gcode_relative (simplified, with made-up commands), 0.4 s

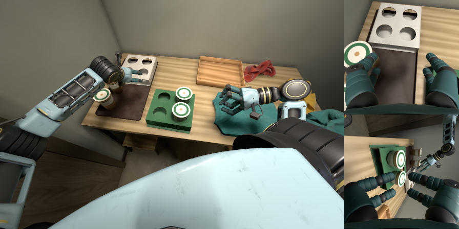R 300 -302 1000, 44 76 -48, 29 39 88, 22, tips 19 -19 109, 19 19 109, -19 19 109, -19 -19 109. L 635 9 958, 62 -25 -75, -38 -93 0, 98, tips 19 58 131, 19 -57 131, -19 -57 131, -19 57 131. Base. Camera 114 -25 1388, 46 -18 -87, -37 -93 0

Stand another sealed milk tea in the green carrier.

T1 G91 G1 X0.0 Y0.0 Z0.0 A0.0 B0.0 C0.0 S21.8
T2 G91 G1 X53.7 Y71.7 Z-3.0 A-0.4 B-0.2 C3.1 S98.5
